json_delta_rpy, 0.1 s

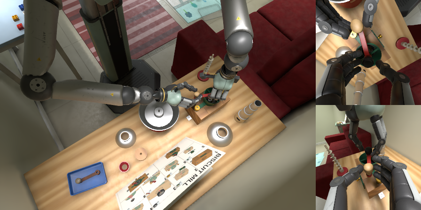R 599 -35 191, 52 79 -31, 84 -55 0, 22, tips 0 -21 145, 23 19 146, 0 19 147, -23 19 146. L 651 41 195, 0 0 -100, -60 80 0, 35, tips 0 27 145, 23 -25 146, 0 -25 147, -23 -25 147. Base. Camera 741 -427 977, -26 28 -92, 70 72 2

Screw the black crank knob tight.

{"right": {"grip": 0.17}, "left": {"position": {"x": 0.1, "y": 0.4, "z": 0.5}, "rotation": {"roll": 0.0, "pitch": 0.2, "yaw": 12.6}}}
